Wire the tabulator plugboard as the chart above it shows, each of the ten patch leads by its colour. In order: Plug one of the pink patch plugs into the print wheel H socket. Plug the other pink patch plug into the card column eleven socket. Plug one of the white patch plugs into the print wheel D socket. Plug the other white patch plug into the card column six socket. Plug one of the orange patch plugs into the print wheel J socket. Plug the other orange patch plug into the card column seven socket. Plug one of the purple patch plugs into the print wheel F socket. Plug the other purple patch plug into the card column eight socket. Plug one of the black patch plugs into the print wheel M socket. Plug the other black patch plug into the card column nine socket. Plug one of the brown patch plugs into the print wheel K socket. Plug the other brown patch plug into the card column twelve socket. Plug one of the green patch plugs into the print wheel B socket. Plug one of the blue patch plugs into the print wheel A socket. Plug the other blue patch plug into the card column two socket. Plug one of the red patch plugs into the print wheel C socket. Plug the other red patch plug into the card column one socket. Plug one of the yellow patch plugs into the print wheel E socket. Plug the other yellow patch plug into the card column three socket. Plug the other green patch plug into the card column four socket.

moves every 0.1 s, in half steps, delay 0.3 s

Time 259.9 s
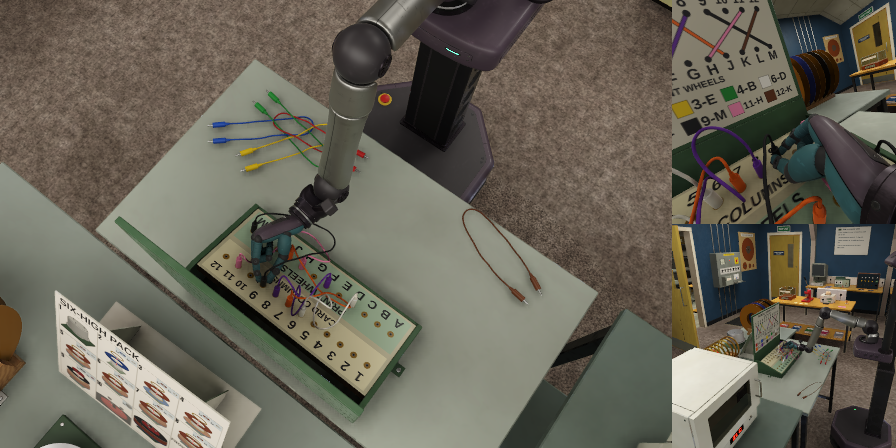C571 R462815331483539410406465503000t523540623i517559626m506545563r490543556l478542551e510725404

R502522488504500503500
R502526488
R502526488504500503500
R502524488
hold
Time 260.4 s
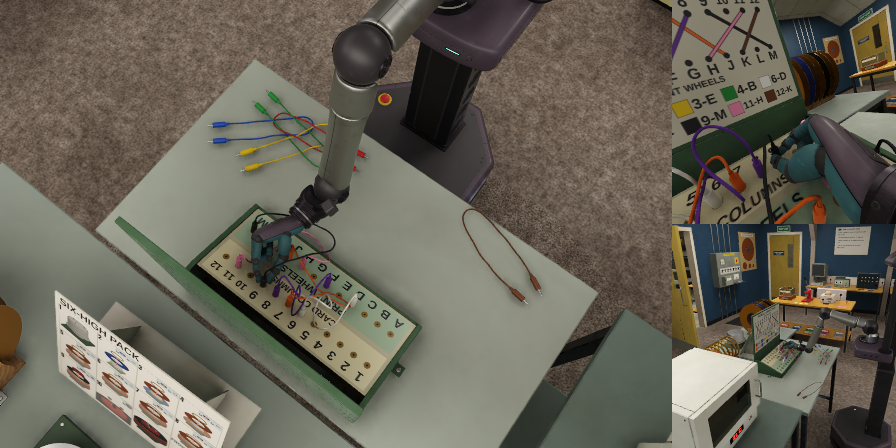C571 R462815331482539410407464503000t523540623i517559626m506545563r490543556l478542551e510726404

hold
R499504490504496488500t496519493
R499490492505494478500t495512496i502482493m500500502r500499502l500500501
R499486492t492500499i500494497m500498507r500499504l501498505
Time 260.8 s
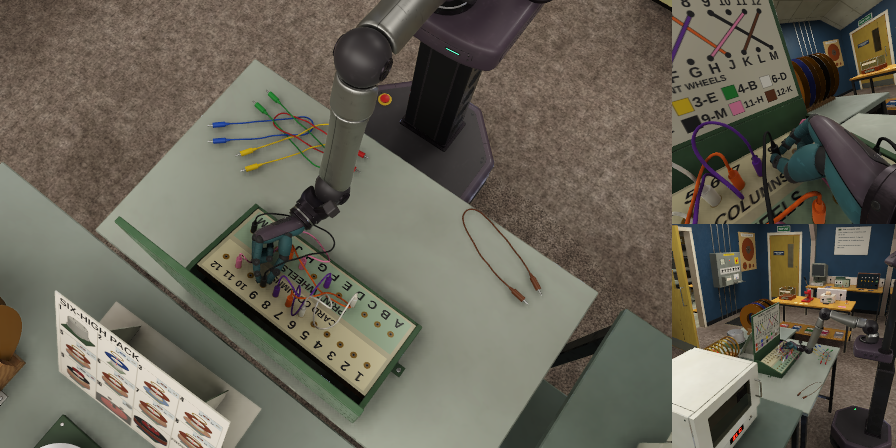C571 R462815330481539410407463503000t524541623i517559626m506545563r490543556l478542551e510727404

R501488492t492492501i499503499m500497508r500497507
R501490494501498494500t493492501i499504500m500499508r500498507l501498506
R502488498t496492501i500504500r500499505
R503480508501498492500t499496500m500501503r500500502l500500503
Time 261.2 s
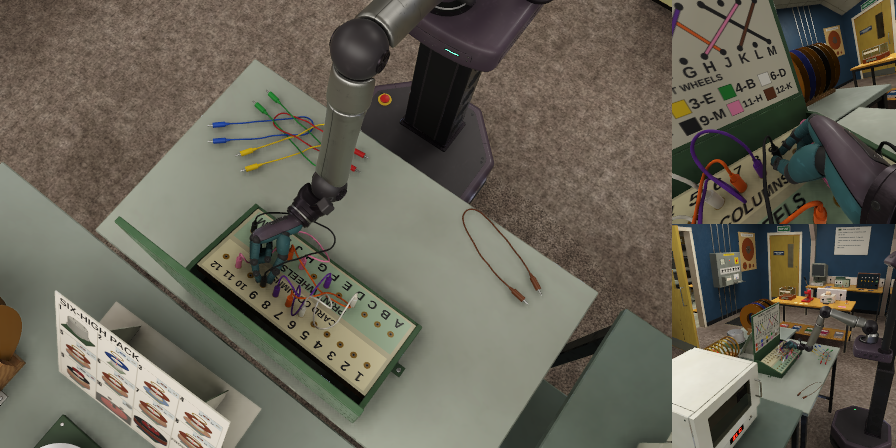C571 R462814330487542410404471501000t518536624i516560625m507543568r490541560l479540555e509722406

R502474512502496488500t500499500m500500502r500500502
R502470514502496488500r500500501
R502474512i499499500
R503482510t500501500
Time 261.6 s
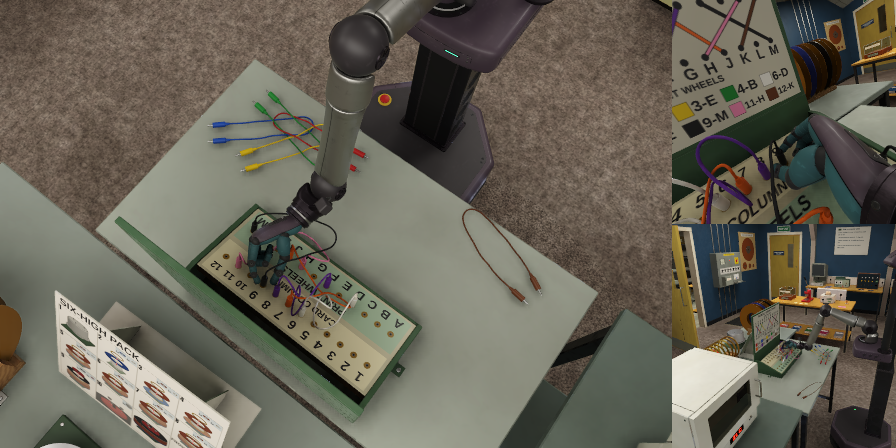C571 R462812330489543410403475499009t515530624i516563625m507543573r490540565l478539559e508718407

hold
hold
R500498502
hold
